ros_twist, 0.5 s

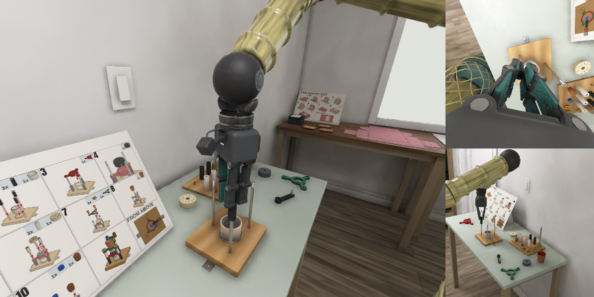R 744 -125 181, -1 1 -100, 46 -89 -1, 14. Base. Camera 769 244 423, 0 -94 -35, -100 -1 3

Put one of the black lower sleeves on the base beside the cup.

twist: {linear: {x: 0.001, y: 0.001, z: -0.141}, angular: {x: 0.00, y: -0.01, z: -0.02}}
gripper: {position: 0.008}
cmd_vel: {linear: {x: 0.000, y: 0.000}, angular: {z: 0.000}}
